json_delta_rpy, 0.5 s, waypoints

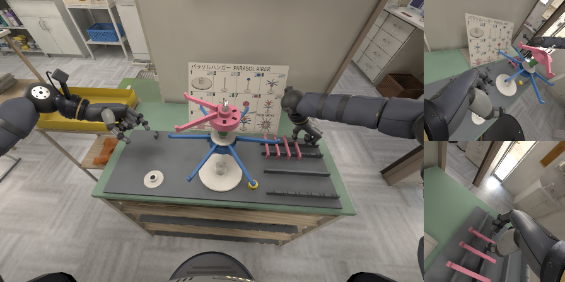R 571 -358 90, 0 0 -100, -5 -100 0, 30, tips 15 24 124, 24 69 125, 6 69 125, -10 40 66, -21 39 60. L 467 219 248, -50 -67 -55, -86 45 22, 39, tips 15 -10 124, 15 -84 125, 7 -43 74, -10 -40 66, -22 -39 59. Base. Head 0 51. Camera 127 0 629, 63 0 -78, 0 -100 0

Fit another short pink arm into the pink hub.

{"right": {"position": {"x": 0.0, "y": -2.0, "z": -6.0}, "rotation": {"roll": 0.0, "pitch": -0.2, "yaw": -0.4}, "grip": 0.23, "thumb": {"thumb_x": 0.0, "thumb_y": 5.0, "thumb_z": 0.0}, "index": {"index_x": 0.0, "index_y": -3.5, "index_z": 0.0}, "middle": {"middle_x": 0.0, "middle_y": -3.5, "middle_z": 0.0}, "ring": {"ring_x": 0.0, "ring_y": 0.0, "ring_z": 0.1}, "little": {"little_x": 0.1, "little_y": 0.0, "little_z": -0.6}}, "left": {"position": {"x": 0.1, "y": 0.3, "z": 0.8}, "grip": 0.41, "thumb": {"thumb_x": 0.0, "thumb_y": -0.7, "thumb_z": 0.1}, "index": {"index_x": 0.0, "index_y": -0.2, "index_z": 0.0}, "middle": {"middle_x": 0.0, "middle_y": 0.3, "middle_z": -0.9}, "ring": {"ring_x": 0.2, "ring_y": -0.7, "ring_z": 0.0}, "little": {"little_x": 0.2, "little_y": -0.1, "little_z": -0.8}}}
